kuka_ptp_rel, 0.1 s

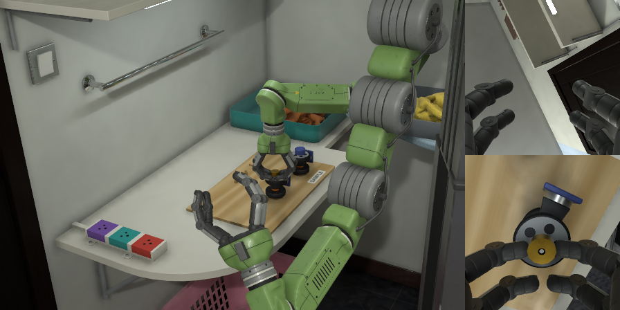R joints -5 -37 54 76 142 114 -31, 367 -171 839, 0 -1 -100, -100 2 0, 20, tips 19 -18 131, 18 18 131, -18 11 129, -18 -11 129. L joints 60 27 -9 55 -116 159 -26, 409 450 1153, 43 -53 73, 89 11 -45, 61, tips 19 39 147, 18 -39 147, -18 -39 147, -18 39 147. Torso joints 809. Base. Camera 233 1407 1697, 14 -89 -44, -99 -14 -4

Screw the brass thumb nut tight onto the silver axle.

R: PTP_REL {A1 0.69, A2 1.60, A3 -1.40, A4 0.23, A5 -0.23, A6 1.11, A7 11.09}
R: GRIP(4.9)
R: SET_thumb({thumb_x 0.0, thumb_y 1.4, thumb_z -0.6})
R: SET_index({index_x 0.0, index_y -1.8, index_z -1.6})
R: SET_middle({middle_x 0.0, middle_y -0.9, middle_z -0.9})
R: SET_ring({ring_x 0.0, ring_y 1.8, ring_z -1.3})
L: GRIP(61.8)
